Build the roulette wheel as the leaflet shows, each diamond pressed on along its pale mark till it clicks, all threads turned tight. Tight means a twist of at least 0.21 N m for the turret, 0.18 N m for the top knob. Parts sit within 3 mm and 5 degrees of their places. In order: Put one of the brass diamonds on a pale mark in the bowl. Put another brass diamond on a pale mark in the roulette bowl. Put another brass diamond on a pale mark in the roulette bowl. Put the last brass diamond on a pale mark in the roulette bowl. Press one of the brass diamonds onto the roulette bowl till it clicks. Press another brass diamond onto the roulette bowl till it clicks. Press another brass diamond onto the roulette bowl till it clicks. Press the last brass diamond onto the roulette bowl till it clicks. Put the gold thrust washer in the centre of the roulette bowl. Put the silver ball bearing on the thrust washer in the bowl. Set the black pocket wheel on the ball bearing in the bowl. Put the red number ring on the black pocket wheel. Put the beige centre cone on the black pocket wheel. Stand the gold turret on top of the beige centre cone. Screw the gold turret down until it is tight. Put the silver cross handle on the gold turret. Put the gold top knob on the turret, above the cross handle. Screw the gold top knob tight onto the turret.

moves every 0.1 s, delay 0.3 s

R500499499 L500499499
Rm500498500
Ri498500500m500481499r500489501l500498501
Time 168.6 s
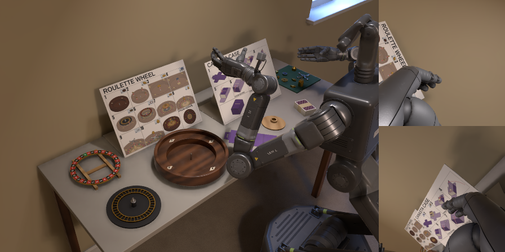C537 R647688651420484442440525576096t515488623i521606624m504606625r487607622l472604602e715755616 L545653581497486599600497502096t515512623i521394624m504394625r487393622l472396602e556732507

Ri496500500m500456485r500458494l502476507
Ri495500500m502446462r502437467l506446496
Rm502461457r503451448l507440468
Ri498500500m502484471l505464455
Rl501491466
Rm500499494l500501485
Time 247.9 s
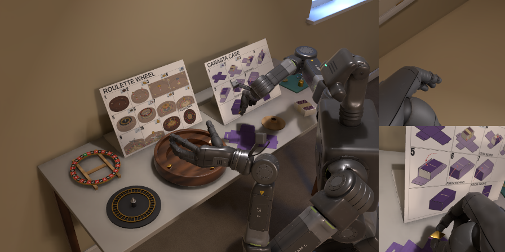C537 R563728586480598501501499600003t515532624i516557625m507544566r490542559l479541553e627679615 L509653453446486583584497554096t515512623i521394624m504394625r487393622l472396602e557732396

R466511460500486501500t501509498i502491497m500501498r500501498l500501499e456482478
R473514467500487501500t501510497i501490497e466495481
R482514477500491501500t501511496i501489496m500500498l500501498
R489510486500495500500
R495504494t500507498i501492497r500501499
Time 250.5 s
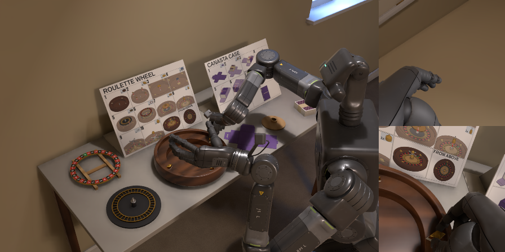C537 R531740556481598495473500596003t515533624i516558626m507544567r490542559l478541554e588677599 L509653453446486583584497554096t515512623i521394624m504394625r487393622l472396602e557732396

hold
Rt501503499i500496499
Rt500501500i500499500
Rt500499500i500501500
Rt500499500i500501500
Rt500498500i500502500
Rt500497500i500502500
Rt500497500i500504500
R500499500t500499500
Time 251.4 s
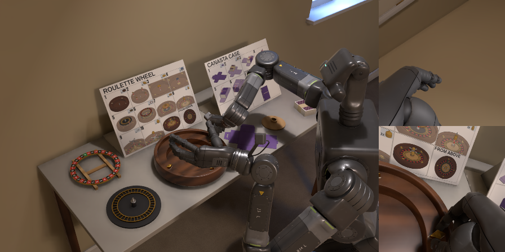C537 R531742556481598495473500596005t515531624i516559626m507544567r490542559l478541554e588678599 L509653453446486583584497554096t515512623i521394624m504394625r487393622l472396602e557732396

Rt500501500i499504500
Ri499504500
Ri499504500
hold
R502497501
R502491501i499504501
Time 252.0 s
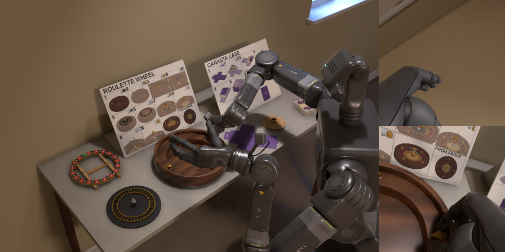C537 R531742556481598495473500596008t515530624i516562625m507544567r490542559l478541554e587678599 L509653453446486583584497554096t515512623i521394624m504394625r487393622l472396602e557732396

R504485501
R511482503
R518483504i500500499m500500501r500500501l500500501
R519488505m500500502
R515492504i500499500r500500502l500500502
R509495502m499500502
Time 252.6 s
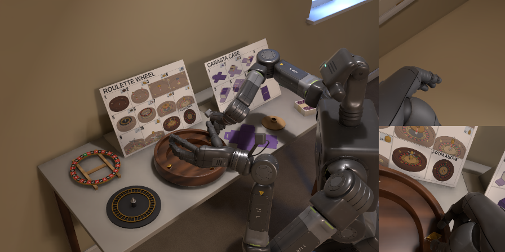C537 R532738557481598495473500596009t515530624i515565626m507544567r490542559l478541554e589676600 L509653453446486583584497554096t515512623i521394624m504394625r487393622l472396602e557732396

Rm499500502r500500502l500500502
Rm500500502r500500502
Rm500500502l500500502
Rm500500502r500500502
R496502498m500500502
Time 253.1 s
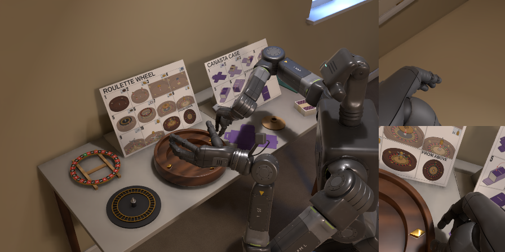C537 R538734558481598495473500596009t515530624i515565626m506543570r490542562l478541556e593675602 L509653453446486583584497554096t515512623i521394624m504394625r487393622l472396602e557732396

R487506495500498500500m500500502r500499501l501499501
R481511494500496500500m500500502r500499501
R483512495500496501500m500500502
R490512496r500499501l500499501
R496512498
R499509499500499500500
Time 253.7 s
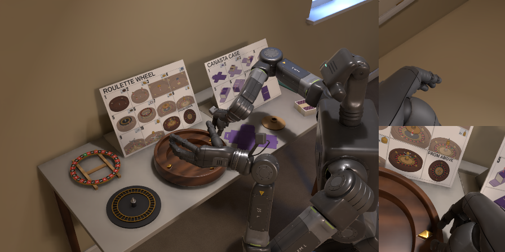C537 R534737557481598494471500596009t515530624i515565626m506543573r490541565l479540559e590676601 L509653453446486583584497554096t515512623i521394624m504394625r487393622l472396602e557732396

hold
hold
hold
Rt500504500i500494500
hold
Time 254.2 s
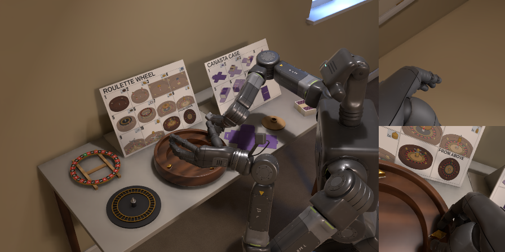C537 R531742556481598494469500595009t515530624i515565626m507543574r490540566l478539560e589678599 L509653453446486583584497554096t515512623i521394624m504394625r487393622l472396602e557732396

Rt500504500i501493499
Rt500504500i500498499
Rt500501500i500496499
Rt501505498i501492498m500500499r500500499l501501499
Rt501509496i502487496m500500497r500500497l501500497
Rt501511497i502487496l501500497
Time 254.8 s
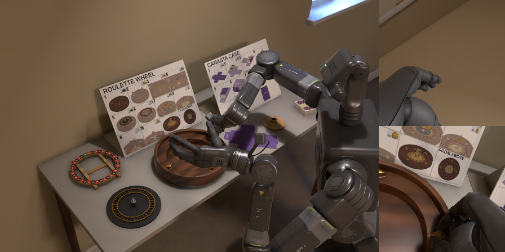C537 R531742556481598494469500595003t515533625i516560626m507543574r490540566l478539560e589678599 L509653453446486583584497554096t515512623i521394624m504394625r487393622l472396602e557732396

R501499499500502500500t501510497m500500497r500500497
R501499499500505500500m500500497r500500497l501500497
R501499499500507500500m500500497
R501499499500506500500m500500497r500500497l500500498
R501499499500505500500m500500497r500500497l500500498
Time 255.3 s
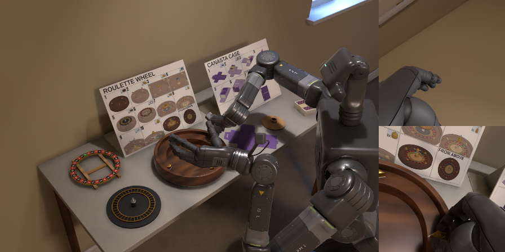C537 R531742556481598494469500595001t515534624i516559626m507543571r490540563l479539557e588678599 L509653453446486583584497554096t515512623i521394624m504394625r487393622l472396602e557732396

hold
Rm500500497r500501498l500501498
hold
hold
Rt501505499i501494498
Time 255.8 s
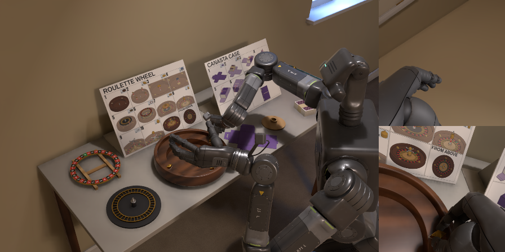C537 R531742556480598496478500598001t515535624i516559626m507544567r491540558l479539553e586679598 L509653453446486583584497554096t515512623i521394624m504394625r487393622l472396602e557732396

Rt500499500i500499500m500500501r500499501l500499501
Ri500501500
Rt500498500i500501500
Rt500498500i500502500
Rt500497500i500502500
Rt500498500i499503499
Ri499503499
hold
R501499501i499503500
